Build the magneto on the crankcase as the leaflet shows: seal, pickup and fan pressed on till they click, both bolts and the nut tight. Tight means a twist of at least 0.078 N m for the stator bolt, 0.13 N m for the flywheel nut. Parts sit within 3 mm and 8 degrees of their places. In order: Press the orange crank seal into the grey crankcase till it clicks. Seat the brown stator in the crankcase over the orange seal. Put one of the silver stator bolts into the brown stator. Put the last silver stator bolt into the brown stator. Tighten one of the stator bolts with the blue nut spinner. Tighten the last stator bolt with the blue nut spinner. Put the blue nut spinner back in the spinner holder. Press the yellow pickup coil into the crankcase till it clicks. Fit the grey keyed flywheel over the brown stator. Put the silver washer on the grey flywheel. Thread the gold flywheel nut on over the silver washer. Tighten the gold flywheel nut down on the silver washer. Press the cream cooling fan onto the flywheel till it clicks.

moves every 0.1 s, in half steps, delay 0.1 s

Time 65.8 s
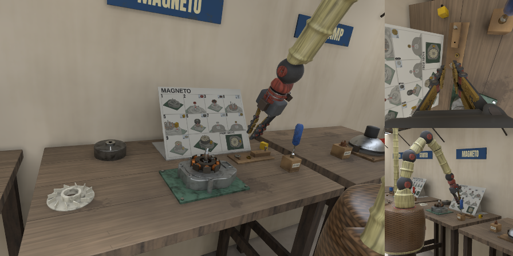C517 R569566475485592537553539424019e604418391

R554502541482510491500
R551504536480510491500
R545506537480508491500
R541506536478506492500
R540506534478506492500
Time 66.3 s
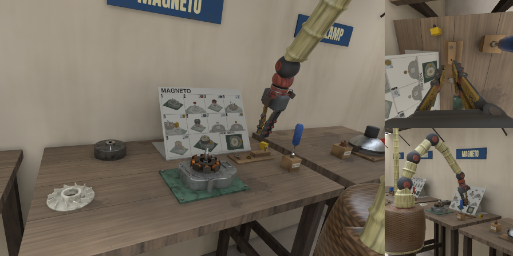C517 R582568485494598519549519415019e606423403

R540508532479506494500
R539514528481506493500
R530522521483506495500
R516528511485504496500
R507522503491502497500
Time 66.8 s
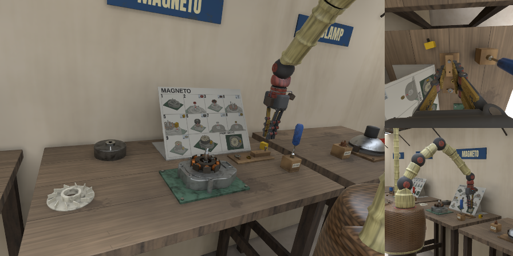C517 R590574493500600501545501411019e607432416

hold
hold
R504494497
hold
hold
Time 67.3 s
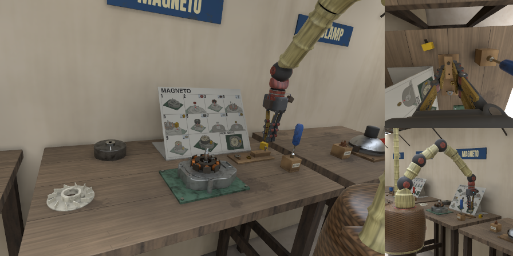C517 R590575493501600500545500410019e607433417

R500498500
R500498500
hold
hold
R502514500
R502530500500498502500
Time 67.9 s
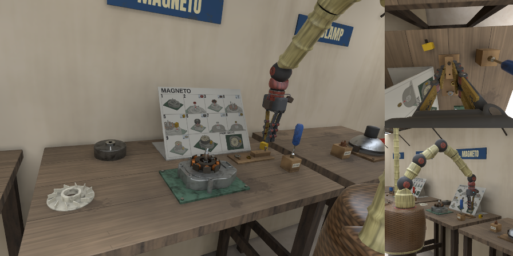C517 R590575493501600500545500410019e607434418

R502534498
R502524500
R504516497
R504512497502500500481
R502508498
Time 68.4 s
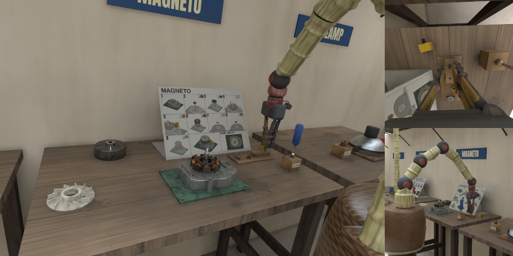C517 R590583493500600500545500411019e606438421

R502504498
hold
hold
hold
hold
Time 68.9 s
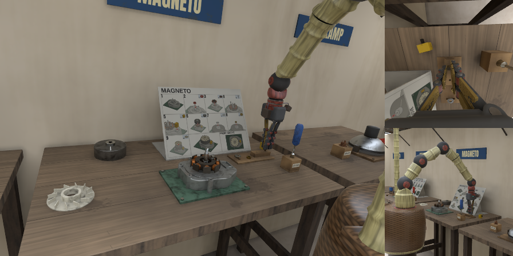C517 R590585493500600500545500411008e606439421

hold
hold
R502468498
R497440494
R478428477500504500500
